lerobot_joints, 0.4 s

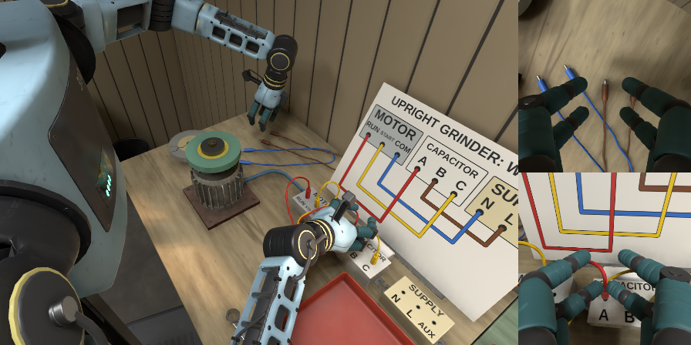R joints 12 25 -48 107 -15 -45 137, 527 -35 902, 83 30 -47, 33 -94 -1, 27, tips 19 -22 131, 19 22 131, -19 9 128, -19 -9 127. L joints 78 57 -99 86 79 -84 -108, 465 377 890, -17 20 -97, 76 65 1, 34, tips 19 25 130, 19 -25 131, -19 -26 131, -19 25 131. Torso joints 764. Base. Camera 216 -342 1453, 22 66 -72, 95 -33 -2
{"right_j1.pos": 11.6, "right_j2.pos": 24.7, "right_j3.pos": -48.5, "right_j4.pos": 107.2, "right_j5.pos": -15.0, "right_j6.pos": -45.3, "right_j7.pos": 137.4, "right_grip.pos": 24, "right_thumb_x.pos": 18.6, "right_thumb_y.pos": -21.6, "right_thumb_z.pos": 130.9, "right_index_x.pos": 18.6, "right_index_y.pos": 21.5, "right_index_z.pos": 131.2, "right_middle_x.pos": -18.6, "right_middle_y.pos": 8.7, "right_middle_z.pos": 127.6, "right_ring_x.pos": -18.6, "right_ring_y.pos": -8.9, "right_ring_z.pos": 127.2, "left_j1.pos": 77.7, "left_j2.pos": 56.9, "left_j3.pos": -99.3, "left_j4.pos": 85.5, "left_j5.pos": 79.1, "left_j6.pos": -84.2, "left_j7.pos": -108.3, "left_grip.pos": 31, "left_thumb_x.pos": 18.8, "left_thumb_y.pos": 25.1, "left_thumb_z.pos": 130.4, "left_index_x.pos": 18.6, "left_index_y.pos": -25.3, "left_index_z.pos": 130.9, "left_middle_x.pos": -18.6, "left_middle_y.pos": -25.7, "left_middle_z.pos": 131.0, "left_ring_x.pos": -18.6, "left_ring_y.pos": 25.4, "left_ring_z.pos": 130.8, "t1.pos": 763.8, "forward.pos": 0.0, "left.pos": 0.0, "turn_left.pos": 0.0}

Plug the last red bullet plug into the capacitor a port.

{"right_j1.pos": 11.4, "right_j2.pos": 24.3, "right_j3.pos": -48.4, "right_j4.pos": 106.0, "right_j5.pos": -15.5, "right_j6.pos": -44.3, "right_j7.pos": 137.5, "right_grip.pos": 24, "right_thumb_x.pos": 18.6, "right_thumb_y.pos": -21.9, "right_thumb_z.pos": 130.9, "right_index_x.pos": 18.6, "right_index_y.pos": 21.6, "right_index_z.pos": 131.1, "right_middle_x.pos": -18.6, "right_middle_y.pos": -6.0, "right_middle_z.pos": 119.6, "right_ring_x.pos": -18.6, "right_ring_y.pos": 5.5, "right_ring_z.pos": 119.5, "left_j1.pos": 77.6, "left_j2.pos": 56.8, "left_j3.pos": -99.3, "left_j4.pos": 85.3, "left_j5.pos": 79.1, "left_j6.pos": -84.2, "left_j7.pos": -108.4, "left_grip.pos": 31, "left_thumb_x.pos": 18.9, "left_thumb_y.pos": 24.7, "left_thumb_z.pos": 130.2, "left_index_x.pos": 18.6, "left_index_y.pos": -25.0, "left_index_z.pos": 130.9, "left_middle_x.pos": -18.6, "left_middle_y.pos": -25.1, "left_middle_z.pos": 130.9, "left_ring_x.pos": -18.6, "left_ring_y.pos": 25.1, "left_ring_z.pos": 130.8, "t1.pos": 763.8, "forward.pos": -0.1, "left.pos": -0.2, "turn_left.pos": 0.0}
